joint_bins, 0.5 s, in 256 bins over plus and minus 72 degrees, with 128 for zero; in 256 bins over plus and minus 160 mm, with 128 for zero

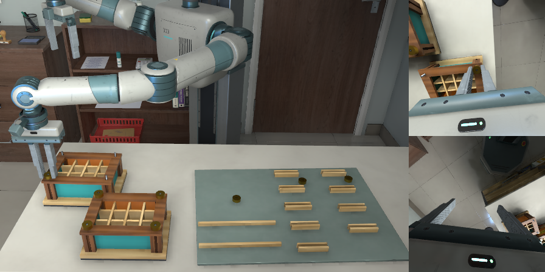R joints 119 54 -88 121 -62 102 -109, 452 -272 310, 0 0 -100, 0 100 0, 128. L joints 91 8 -88 48 -91 92 79, 785 81 107, 0 0 -100, 63 -77 0, 24. Torso joints 593. Base. Camera 1204 1005 801, -66 -53 -52, -63 77 1

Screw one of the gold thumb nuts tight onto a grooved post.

128 128 128 128 128 128 128 255 128 128 128 129 128 128 26 1 128 128 128 128
